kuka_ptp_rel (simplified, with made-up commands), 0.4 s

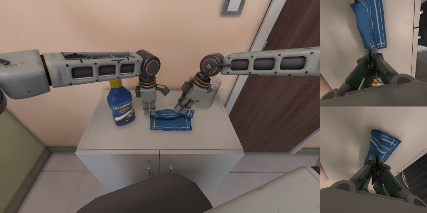R joints -41 111 32 119 -66 55 -41, 497 -269 91, 11 38 -92, -96 27 0, 2. L joints 104 1 -108 77 108 -76 147, 539 -135 83, 0 0 -100, -96 26 0, 2. Torso joints 252. Camera 104 -31 542, 68 -24 -70, -33 -94 0

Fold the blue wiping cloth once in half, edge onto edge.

R: PTP_REL {A1 0.01, A2 -0.59, A3 -1.11, A4 1.30, A5 -1.65, A6 -1.37, A7 1.84}
R: GRIP(4.4)
L: PTP_REL {A1 -0.39, A2 0.38, A3 -0.72, A4 1.29, A5 -0.45, A6 1.11, A7 -0.77}
L: GRIP(3.4)
